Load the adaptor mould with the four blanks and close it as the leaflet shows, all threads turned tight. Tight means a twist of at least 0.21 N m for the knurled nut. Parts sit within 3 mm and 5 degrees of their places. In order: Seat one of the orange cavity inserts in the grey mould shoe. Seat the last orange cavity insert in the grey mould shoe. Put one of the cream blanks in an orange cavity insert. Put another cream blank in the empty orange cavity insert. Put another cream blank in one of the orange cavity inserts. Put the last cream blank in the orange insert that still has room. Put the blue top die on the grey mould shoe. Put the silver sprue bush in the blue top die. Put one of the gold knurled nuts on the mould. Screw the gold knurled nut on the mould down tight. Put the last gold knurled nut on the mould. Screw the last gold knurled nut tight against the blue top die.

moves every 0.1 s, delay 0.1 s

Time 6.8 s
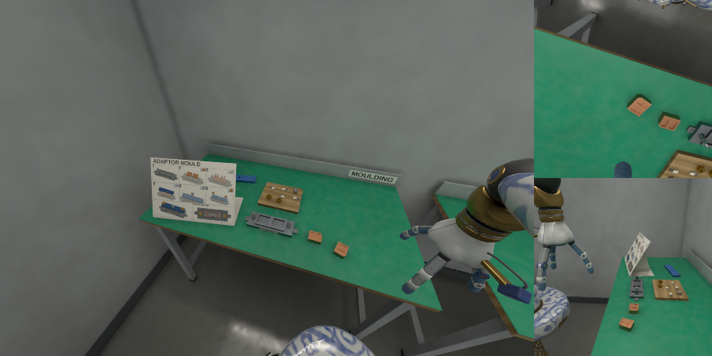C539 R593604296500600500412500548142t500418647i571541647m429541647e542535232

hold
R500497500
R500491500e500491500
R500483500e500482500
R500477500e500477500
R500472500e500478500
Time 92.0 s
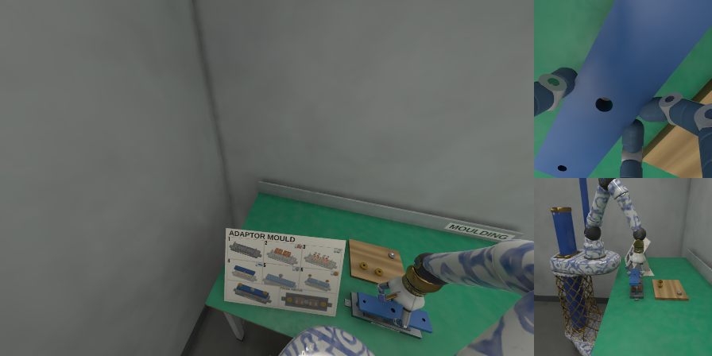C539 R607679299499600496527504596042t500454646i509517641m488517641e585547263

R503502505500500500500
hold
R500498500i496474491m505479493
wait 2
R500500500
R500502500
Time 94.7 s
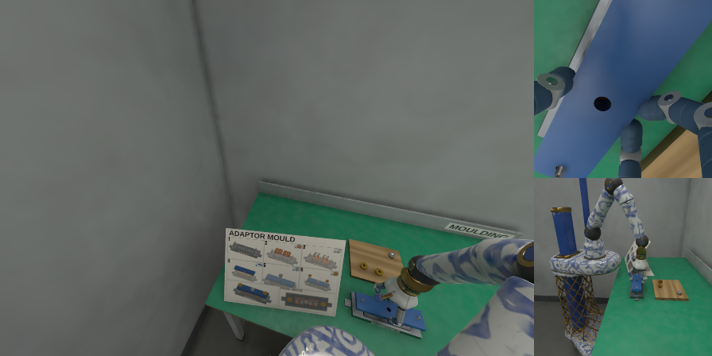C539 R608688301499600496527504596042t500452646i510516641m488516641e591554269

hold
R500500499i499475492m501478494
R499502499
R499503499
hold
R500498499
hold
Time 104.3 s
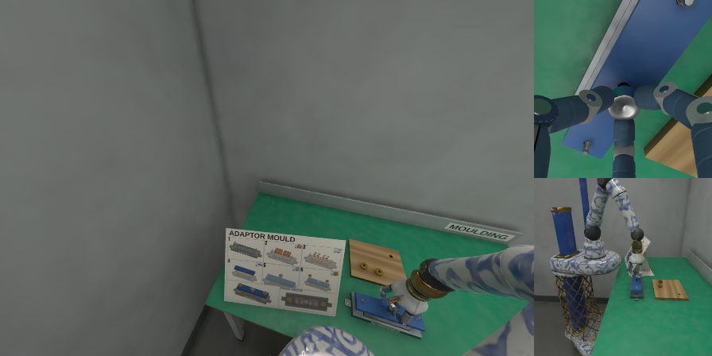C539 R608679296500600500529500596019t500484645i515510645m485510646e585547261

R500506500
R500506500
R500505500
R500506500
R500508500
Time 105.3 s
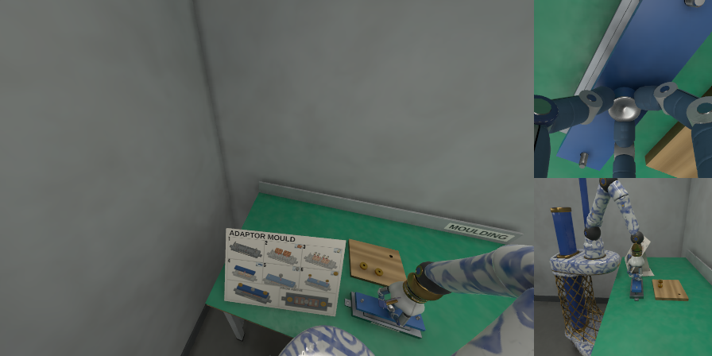C539 R608684297500600500529500596019t500484645i515510645m485510646e588549264

R499515500
R499515500
hold
hold
R500507500t500515493i481488489m520488489
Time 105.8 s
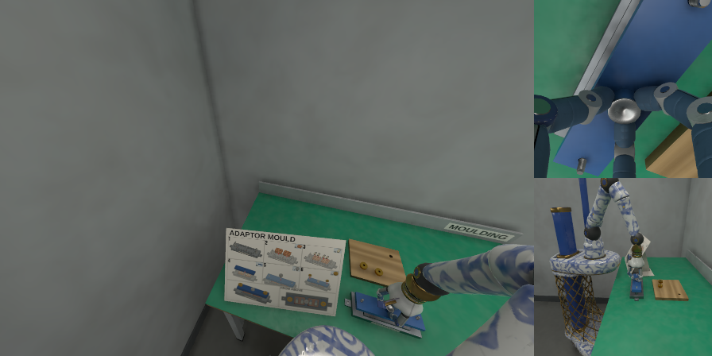C539 R608685297500600500529500596019t500484645i515510645m485510645e589550266

R500503499t500501499i498499499m502498499
R499502499t500499500i500501500m499500500
Rt500499500i500501500m499500500
Rt500499500i501500500m499501500
R500502500500500500500t500498500i502500500m499501500
Rt500496500i503501500m497502500
Rt500496500i503501500
R499499499t500494500i505502500m495503501
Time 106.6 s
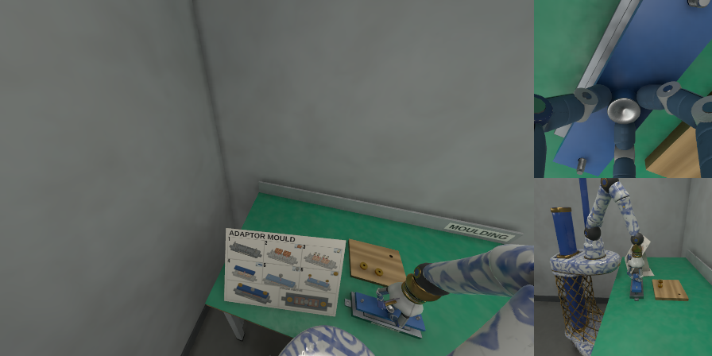C539 R608685297500600500529500596025t500480645i517512645m483512645e588550265

R499490499t500488501i510505501m490505502
R500481503500495500500t500491501i508504501m491504501
R500478515500482500500t500495501i505502501m495501500
R499482526500468500500t500499501m499500500
R499490534500459500500
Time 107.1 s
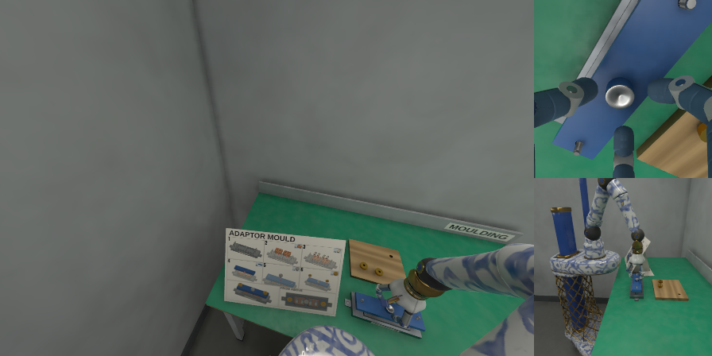C539 R608679299500600500518500598046t500469646i526516646m473516646e586547262

R499497536500455500500e516512507
R498501534500455500500e519515508
R498502533500454500500
R498502532501454500500
R499503533501454500500
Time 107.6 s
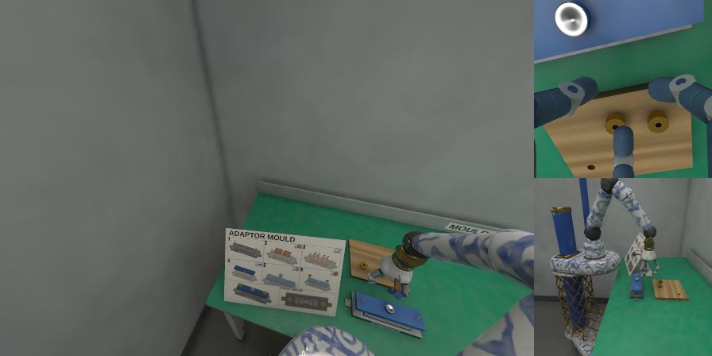C539 R607677317500600499442501582046t500469646i527516646m474516646e592553265

R499505533501454500500
R498509533500455500500
R498514531500459500500
R499517526501465500500
R500518515501476500500
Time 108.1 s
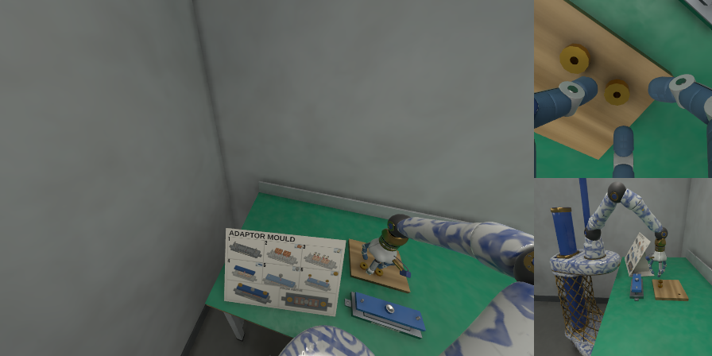C539 R606681334500600499401500514046t500469646i527516646m474516646e602565273

R500515505501486499500
R500509501
hold
R500500499500500500500
hold
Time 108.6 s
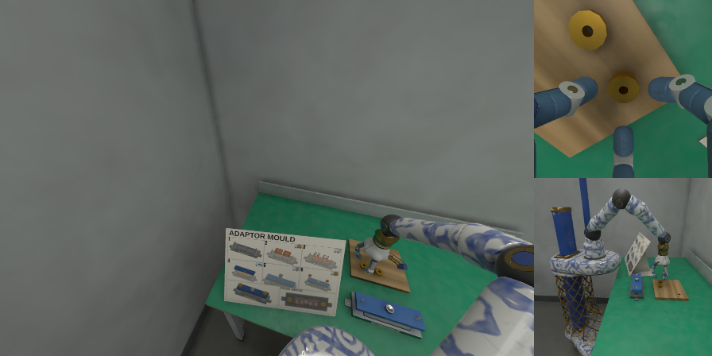C539 R606687338500600500401500489046t500469646i527516646m474516646e605571277

hold
R500508500
R500516500
R500518500
R500513500
R500507499
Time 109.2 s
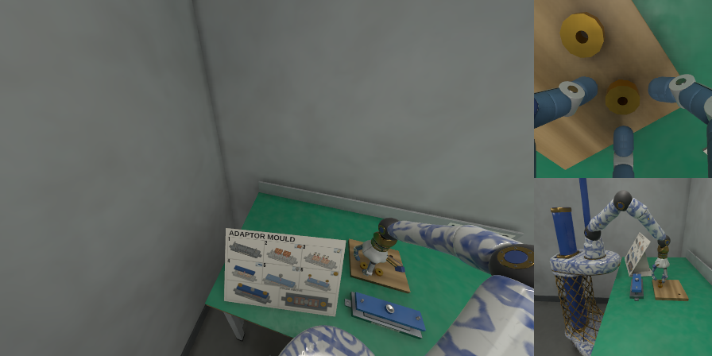C539 R606692338500600500401500489046t500469646i527516646m474516646e606574278

hold
hold
Rt500502500i499499500m501499500
R500500500t500505500i497498500m503498500
hold
Rt500505500i497498500m503498500
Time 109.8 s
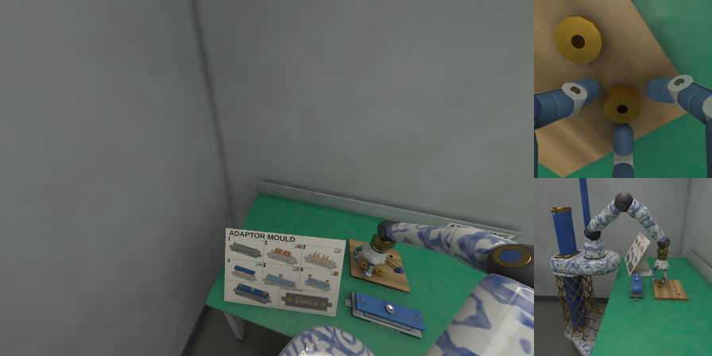C539 R606694338500600500401500489041t500472646i525515646m475515646e606575279

Rt500505500i497498500m503498500
Rt500505500i497498500m503498500
Rt500505500i497498500m503498500
Rt500505500i497498500m503498500
Rt500499500i497498500m503498500
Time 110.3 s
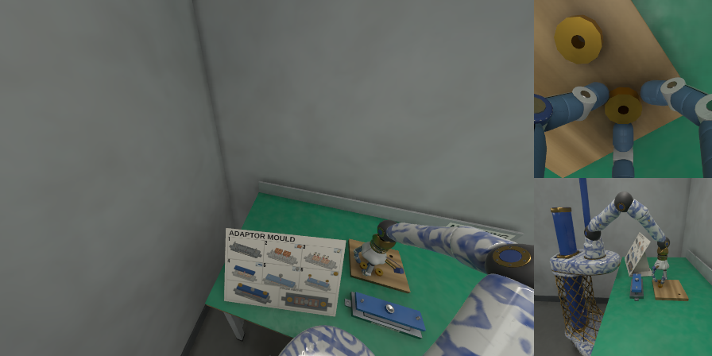C539 R606694338500600500401500489030t500479647i521512646m479512646e606575279

Ri497498500m503498500
Ri497498500m499500500
Ri499500500
Rt500504498i496498498m505497498
Rt500508497i492496496m510494496
Rt500511496i489494494m513493494
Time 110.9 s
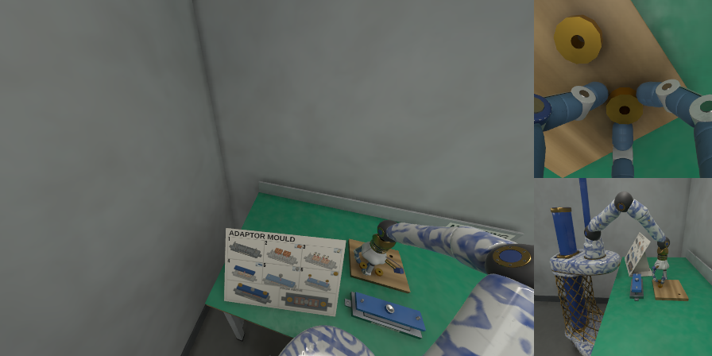C539 R606694338500600500401500489028t500478646i518510646m480511646e606575279

Rt500507498i491495496m510495496
hold
Ri491496496m510494495
hold
hold
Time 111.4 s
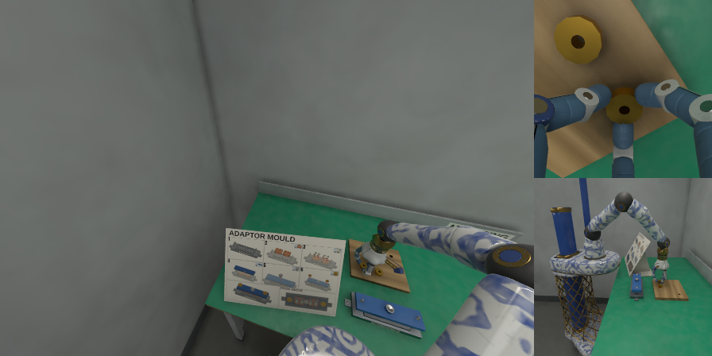C539 R606694338500600500401500489024t500481646i518509645m482511646e606575279

R499489499500498500500
R498478496500493500500
R490473483500480500500
R482473469500466500500t500508496i489496495m511494495
R478476461500456500500e499475464
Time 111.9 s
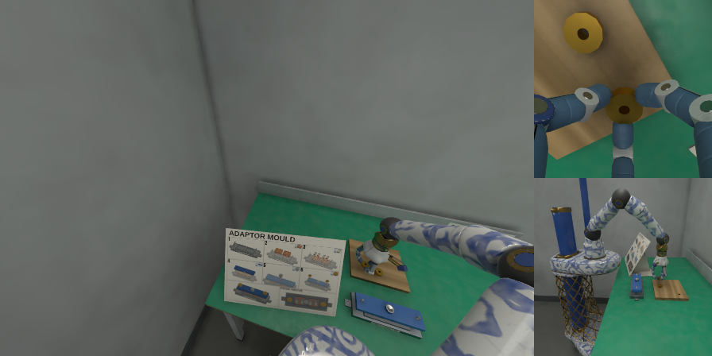C539 R604687335500600500403500476024t500481646i518509645m482510646e605569274

R476480459500452500500i489495495e500480463
R476482458499451501500t500507497
R476483458499452501500
R478486461499458500500
R480490465499465500500
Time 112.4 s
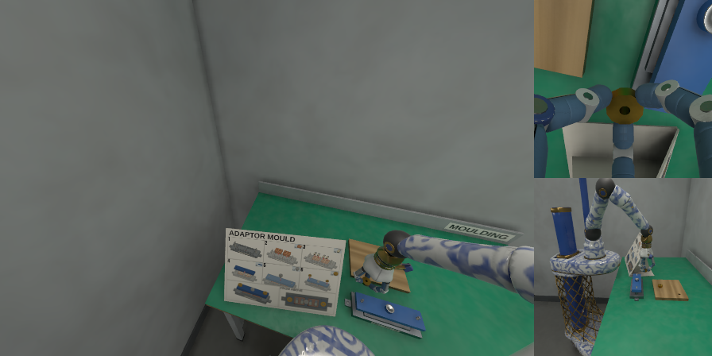C539 R592676314500600501452501412024t500481645i517510645m482511646e603558256

R485497474499476501500
R490503483499486501500
R495504493499494501500
R498502498
hold
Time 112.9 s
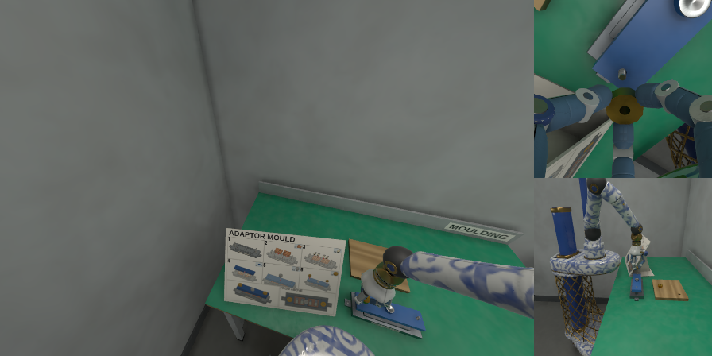C539 R585675303500600500489500401024t500481645i517510645m482511646e601554248

hold
hold
R501502501
R502504501
R503505502
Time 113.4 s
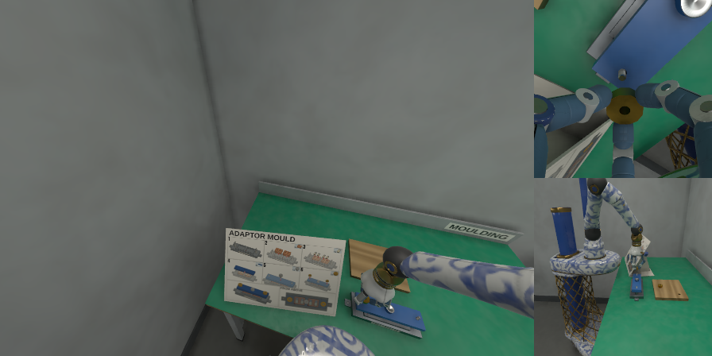C539 R585675303500600500489500401024t500481645i517510645m482511646e601554248

R503505502
R502505501
R502504501
R502504502i489496495
R502505502
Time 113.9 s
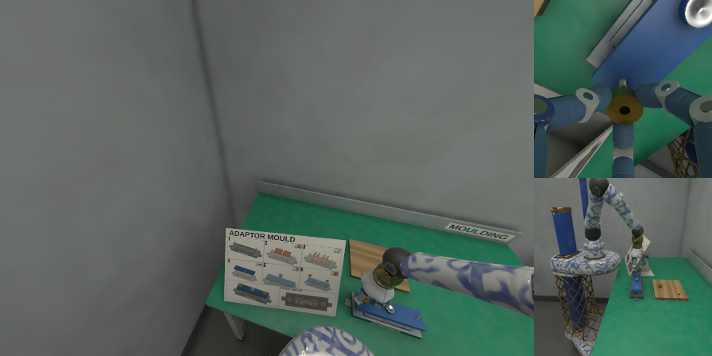C539 R587678303500600500489500401024t500481645i517510645m482511646e603556250

R502505501
R501504500
R500504500
R499505500
R500506500
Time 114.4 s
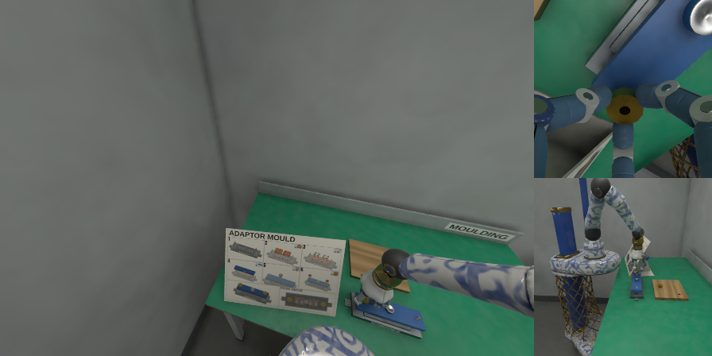C539 R587681304500600500489500401024t500481645i517510645m482511646e604558252

R500506500
R500505500
R500503500
R500500500
hold
R500500500m512494494
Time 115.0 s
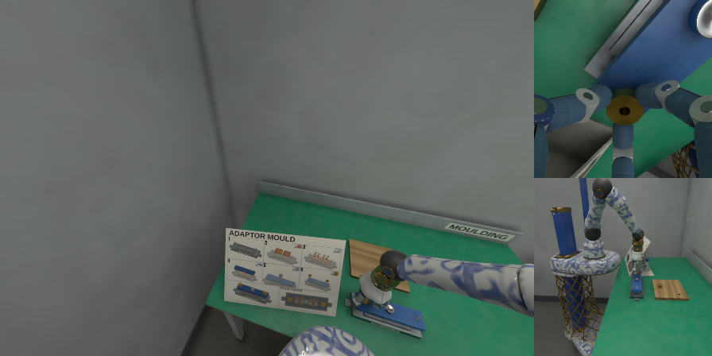C539 R587683304500600500489500401023t500481645i517510645m482510646e605559254

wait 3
R500500500500524500500
R500500500500549500500t500510495i485493493m516492492
R500500500500560500500t500511495i484493492m517491491
R500500500500561500500i483494492m516490491
R499500500500561500500i482495492
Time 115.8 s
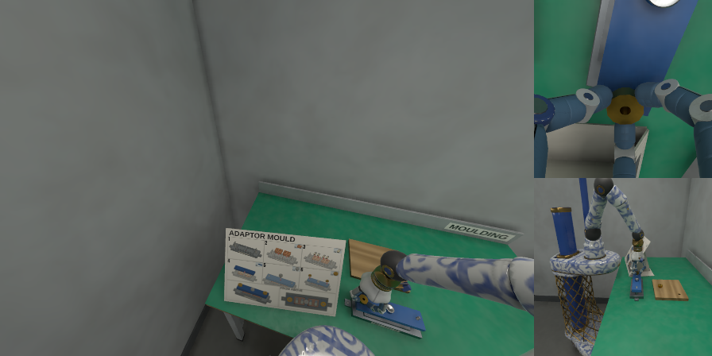C539 R587683304500600500438500421023t500482645i518509645m483512645e600555256

R499500500500561500500m515489492
R499500500500561500500
R499500501500561500500
R499500501499561500500
R499500501500561500500
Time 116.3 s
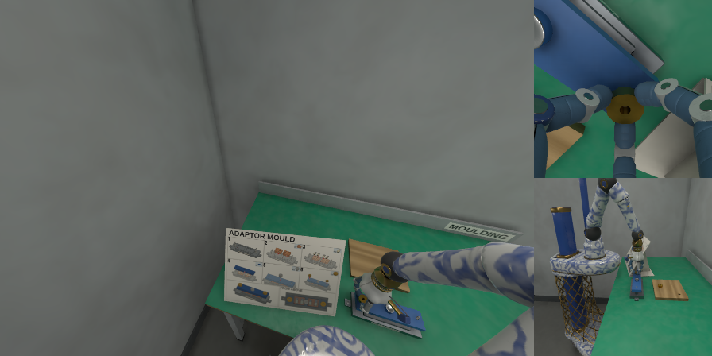C539 R587683304500600500402500520023t500482645i518508645m484511645e589550262

R499500502500561500500i481497492m514489492
R499500502500561500500e488497509
R500500502500561500500
R500501502500561500500t501510496i487496494m511493494
R500501502500561500500t500503499i495499499m504498499
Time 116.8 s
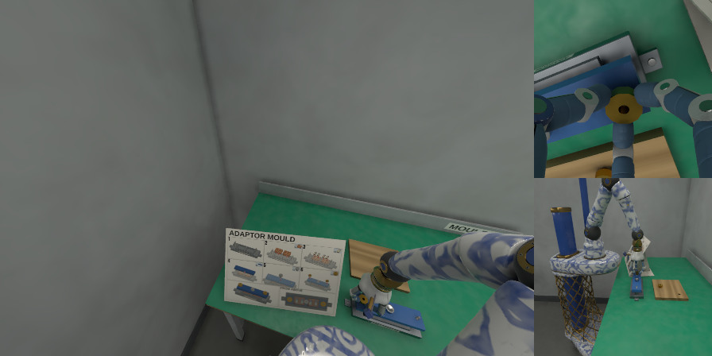C539 R587683303500600500475500597023t500481646i518508645m483510645e581548267

R501500502500557500500t500499500i501500500m500501500
R501501502501536500500i501501500m499501500
R500501501500514500500t500499500i501502500m498501500
Rt500499499i502502500m498501500
R500500500i501502500
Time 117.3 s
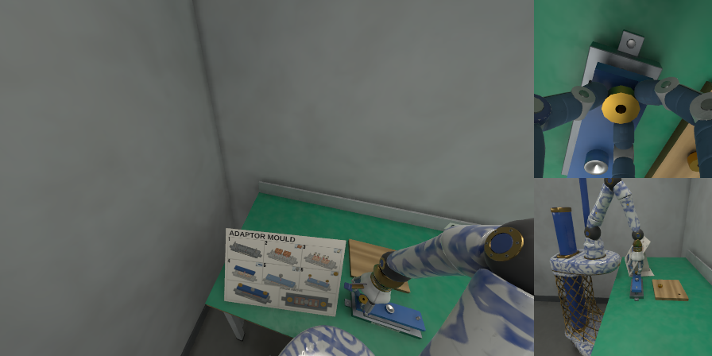C539 R587683304500600500549500587027t500478646i520508646m482511646e576547271

R500500500500495500500t500500499
R499500499500475500500
R499500497500453500500
R500500497500441500500t500501500
R500500499500439501500
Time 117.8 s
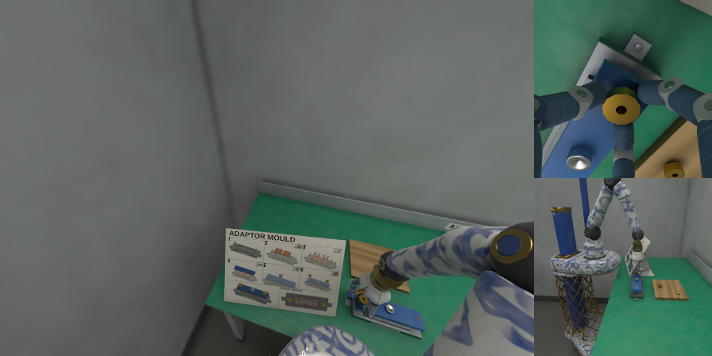C539 R587683303500600500517500599030t500477645i521510646m481512646e578547269

R500500501500439500500
R500500501500440500500
R500500500500439500500t500499500i501501500m499500500
R501500500500439500500
R501499500500439500500t500498501
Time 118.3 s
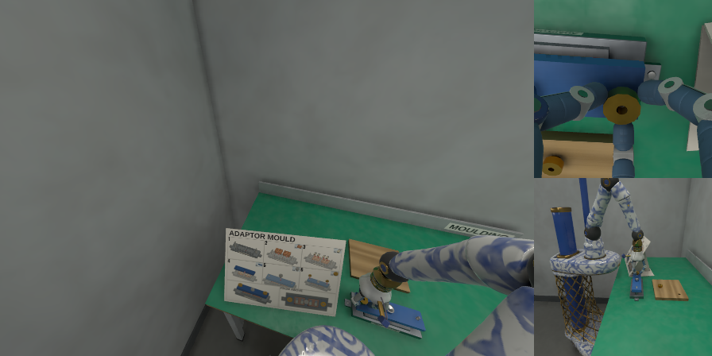C539 R587683303500600500419500559030t500477645i521510646m480512646e586549265

R500499501500439500500i501501501m499501501
R500500501500439500500i501502501m499501501e521510487
R500500500500439500500
R500500500500440500500t500499500m499500500
R500500500500440500500t500502500i498499500m502498500
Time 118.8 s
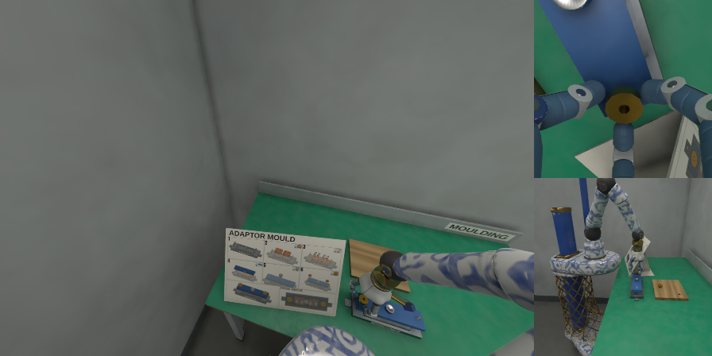C539 R587683304500600500411500453034t500475646i522512647m479513647e596553258

R500500500500439500500t500505500i496498500m504497500
R501500500500444501500i496498500
R500500500500464501500t500505500i496498500m505497500
R500500500501486500500t500499500i496498500m501500500
Rt500499500i495497500
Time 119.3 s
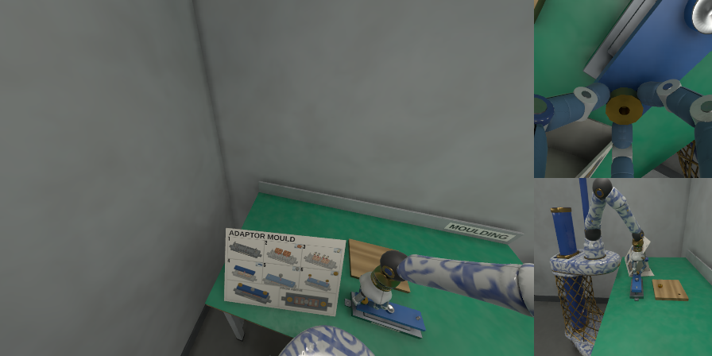C539 R587683304500600500487500401027t500480647i519511647m481510647e605559254

Rt500505498i494496497m509496496
R500500500500505500500t500510496i490494494m513494494
R500500501499525500500t500507497i492495495m511495495
R500500500499547500500t500507497i490494495m512494495
R500500500500559500500t500508497i488494494m513493494e484489509
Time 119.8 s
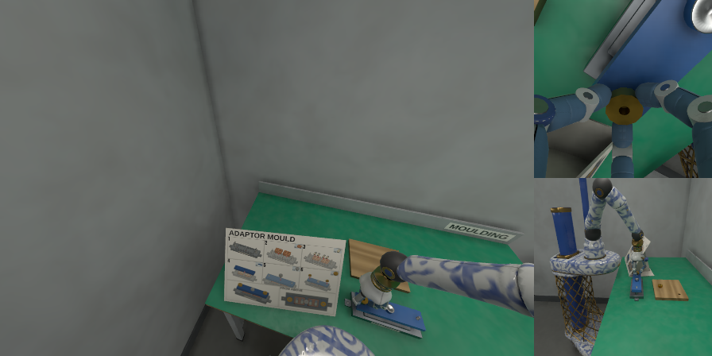C539 R587683304500600500476500403024t500481646i518510646m482510647e603558254

R500499499500561500500t500510496i485493493m514491493
R500499499500561500500t500511495i483493491m515490492
R499500500500562500500t500513494i482492490m517490490
R499500500500562500500i481491490m518490490
R499499500500561500500
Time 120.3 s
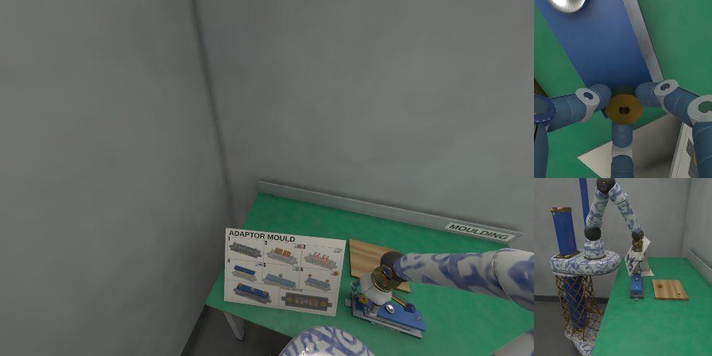C539 R587683304500600500403500477023t500481646i518509646m483509646e594552260

R499499500500560500500i481492490
R499500500500561500500
R499500500500561501500
R499499500500561501500
R499500500500561500500
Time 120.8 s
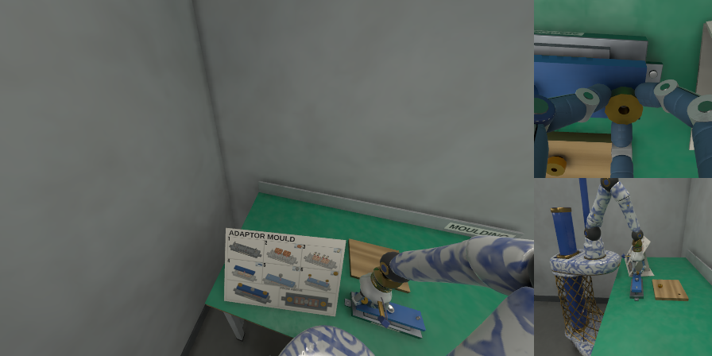C539 R587683303500600500436500577023t500481646i517509646m483509646e584548265

R499500500499561500500t500510495i486494493m514493493
R499499500500560500500t500503499i495498498m505498498
R499500500500556500500t500499500i501500500m500501500
R499500499500536500500t500499500i501501500m499501500
R500500500500514500500t500498500i501501500m499500500
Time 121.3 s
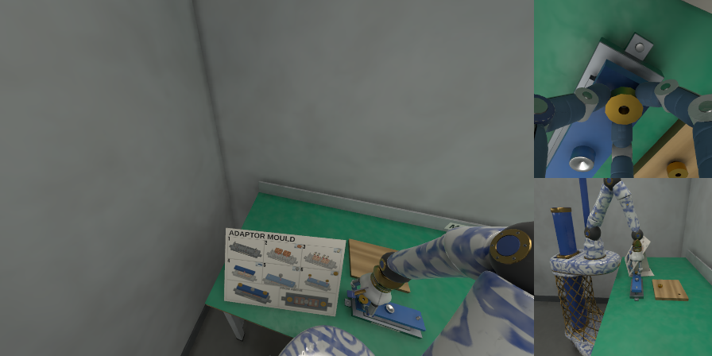C539 R587683303500600500538500593025t500480646i518510646m482510647e576547270

Rt500498500i502501500m498500500
Rt500497500i503502500m497501500
hold
R500500499500496500500t500498500
R500499500500475500500m499501500
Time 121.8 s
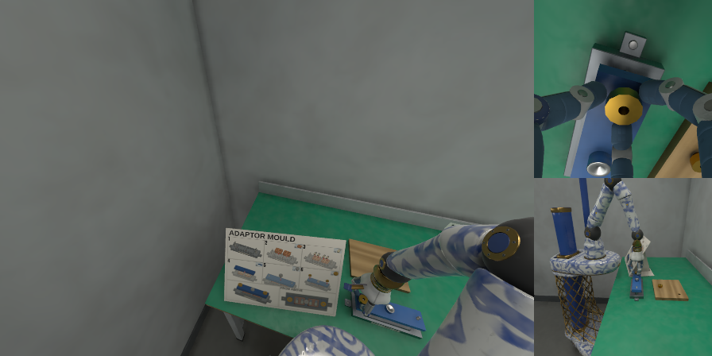C539 R587683303500600500549500587032t500476646i521511646m479511647e575546271

R500499500500453500500t500499500i500501500
R500500500500441500500e519503490
R500500500500439500500m500501500
R500500501500439500500
R500500501500440500500
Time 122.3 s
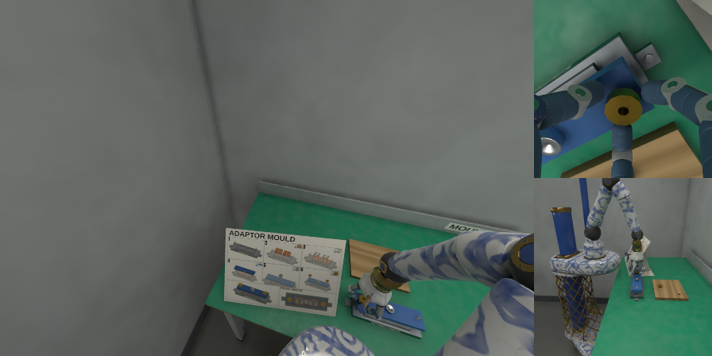C539 R587683303500600500472500596035t500475646i522513647m478512647e581548267

R500500500500439500500
R501500500500439500500
R501500500500439500500
R500500500500439500500
R500499500500440500500
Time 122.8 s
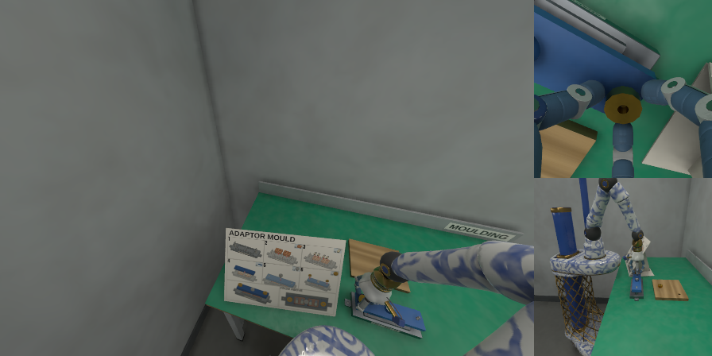C539 R587683303500600500402500518035t500475646i522513647m478513647e591550262

R500499501500440500500
R500500501500439500500
R500500500500439500500t500502500i498499500m503498500
R501500500500439500500t500505500i496498500m505497500
R501500500500444500500m505497500
